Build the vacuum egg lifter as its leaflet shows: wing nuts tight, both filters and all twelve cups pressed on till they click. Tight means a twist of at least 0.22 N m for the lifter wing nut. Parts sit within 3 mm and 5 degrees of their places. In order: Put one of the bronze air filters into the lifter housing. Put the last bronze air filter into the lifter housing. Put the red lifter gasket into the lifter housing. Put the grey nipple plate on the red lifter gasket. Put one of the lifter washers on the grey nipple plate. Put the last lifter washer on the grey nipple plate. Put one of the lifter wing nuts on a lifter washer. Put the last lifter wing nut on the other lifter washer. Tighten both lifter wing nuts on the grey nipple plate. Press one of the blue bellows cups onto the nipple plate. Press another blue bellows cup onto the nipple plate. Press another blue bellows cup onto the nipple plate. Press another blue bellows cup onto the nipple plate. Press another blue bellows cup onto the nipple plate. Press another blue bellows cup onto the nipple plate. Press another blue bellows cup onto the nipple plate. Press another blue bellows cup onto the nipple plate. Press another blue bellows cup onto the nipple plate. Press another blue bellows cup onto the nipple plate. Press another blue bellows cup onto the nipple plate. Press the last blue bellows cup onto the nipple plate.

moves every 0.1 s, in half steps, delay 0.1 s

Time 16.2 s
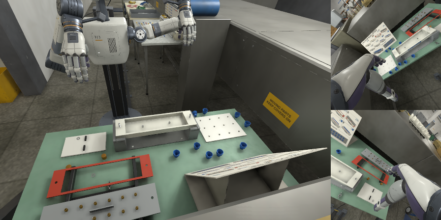C540 R428577395500600500524500403096t515488623i521606624m504606625r487607622l472604602e374591442 L528570483500600500476500597096t515512623i521394624m504394625r487393622l472396602e540566575

hold
B503500500
B512500500
B525500500
B537500500
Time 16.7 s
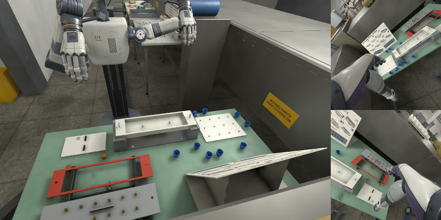C540 R428576393500600499524499403096t515488623i521606624m504606625r487607622l472604602e374591441 L529570481500600499476501597096t515512623i521394624m504394625r487393622l472396602e540566573

B547500499
B556500499
B562500499
B565500500
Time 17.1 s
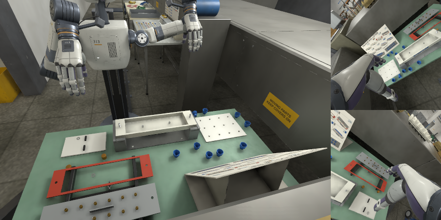C540 R433577371500600500524500403096t515488623i521606624m504606625r487607622l472604602e378591422 L534570460500600500476500597096t515512623i521394624m504394625r487393622l472396602e545566554

B566500499
B565500499
B561500499
B555500500
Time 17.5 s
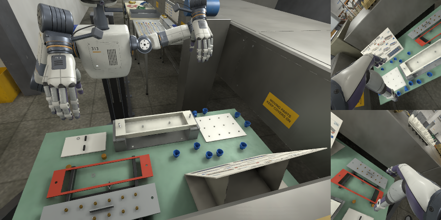C540 R440577344500600500524500403096t515488623i521606624m504606625r487607622l472604602e385591396 L540570432500600500476500597096t515512623i521394624m504394625r487393622l472396602e551566527

B546500500
B536500500
B523500500
B511500500
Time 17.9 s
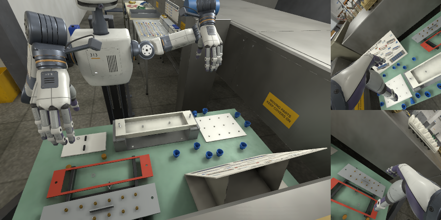C540 R444577325500600500524500403096t515488623i521606624m504606625r487607622l472604602e390591376 L545571413500600500477500597096t515512623i521394624m504394625r487393622l472396602e556566507

hold
hold
hold
hold
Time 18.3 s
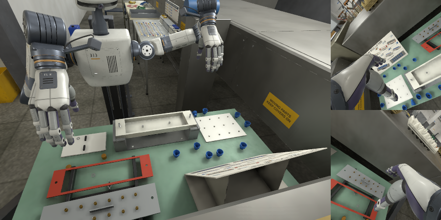C540 R444576325500600500524500403096t515488623i521606624m504606625r487607622l472604602e390591373 L545570413500600500476500597096t515512623i521394624m504394625r487393622l472396602e557566504

hold
hold
hold
hold
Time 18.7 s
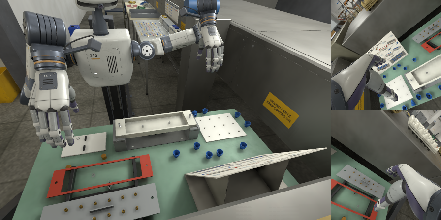C540 R444577325500600500524500403096t515488623i521606624m504606625r487607622l472604602e390591373 L545570413500600500477500597096t515512623i521394624m504394625r487393622l472396602e557566504

hold
Ri501500500r500487501l500497502
Ri502500500m501500500r500460494l502476507
Ri502500500m502500500r502439468l506444494
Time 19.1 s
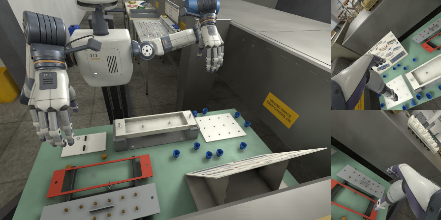C540 R444577325500600500524500403096t515488623i522605624m504606625r487598622l472602604e390591373 L545570413500600500477500597096t515512623i521394624m504394625r487393622l472396602e557566504

Rm502500500r503450451l507440465
Rr502476458l504463454
Rl501492468
Rr500500494l500501486
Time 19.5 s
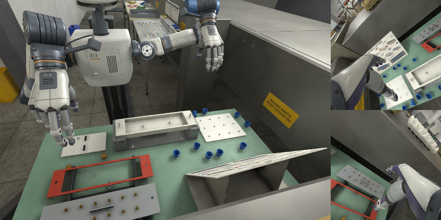C540 R444577325500600500524500403096t515488623i523606624m506606625r490540577l479538574e390591373 L545570413500600500477500597096t515512623i521394624m504394625r487393622l472396602e557566504

Rt500502501i500497501m500498500r500501494l501501494
R500502500t500512501i500485501m500488500
R500504502t500511501e491500498
R500506502t500513501i501489500m500488500e491502498
